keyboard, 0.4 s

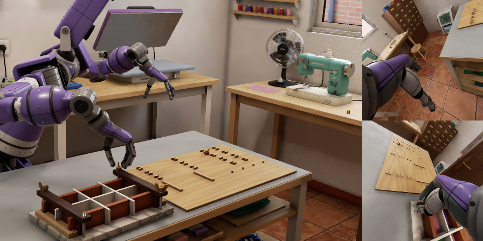R -165 556 1484, -1 100 0, 98 1 22, 16, tips 15 31 124, 21 63 126, 4 63 125, -12 64 122. L -79 533 2286, 0 100 0, -100 0 -1, 96, tips 15 12 123, 21 -106 124, 4 -106 125, -13 -107 122. Base. Camera 654, 1 27 96, 100 -4 0

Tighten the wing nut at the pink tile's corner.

R> d1 f2 e1 x6 thumb 0 4 0 index 0 -6 1 middle 0 -5 0 ring 0 -5 0
